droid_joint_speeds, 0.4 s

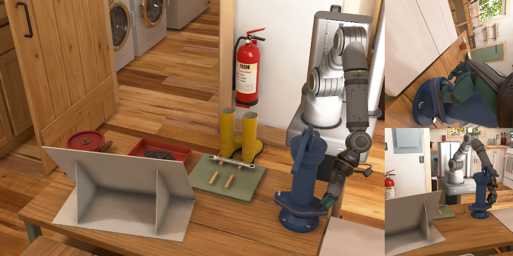R joints -28 29 -3 114 96 -33 -91, 510 97 79, 6 -41 -91, 100 3 5, 9, tips 15 23 90, 15 53 91, 6 37 56. Torso joints 566. Base. Camera 1646 207 1035, -77 -36 -53, -41 91 -2

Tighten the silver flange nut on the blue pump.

[0.41, -0.09, 0.24, 0.23, -1.91, 0.22, 0.57, 0.91, 0.000, -0.001, 0.003, 0.000, -0.009, 0.003, 0.000, -0.001, 0.008, 0.000, 0.000, 0.000, 0.000]
